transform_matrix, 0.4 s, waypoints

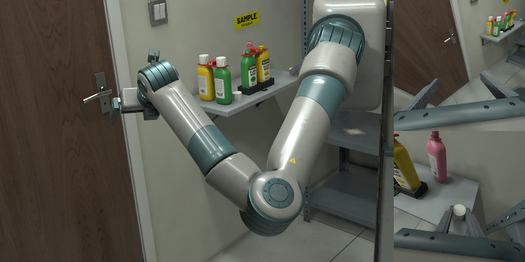R 264 -841 25, 74 -20 -64, -25 -97 0, 37. L 542 310 240, 48 -66 -58, -84 -52 -11, 128. Base. Camera 53 1425 682, 27 -88 -38, -96 -26 -9
right matrix: 0.621 -0.253 0.741 0.264 -0.162 -0.967 -0.195 -0.841 0.767 0.001 -0.642 0.025; gripper: 0.037
left matrix: 0.230 -0.844 0.484 0.542 -0.541 -0.525 -0.657 0.310 0.809 -0.111 -0.578 0.240; gripper: 0.128
base: 0.000 0.000 0.000

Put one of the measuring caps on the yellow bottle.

right matrix: 0.624 -0.253 0.739 0.264 -0.162 -0.967 -0.195 -0.842 0.764 0.001 -0.645 0.046; gripper: 0.027
left matrix: 0.229 -0.844 0.485 0.542 -0.541 -0.525 -0.657 0.310 0.809 -0.112 -0.577 0.240
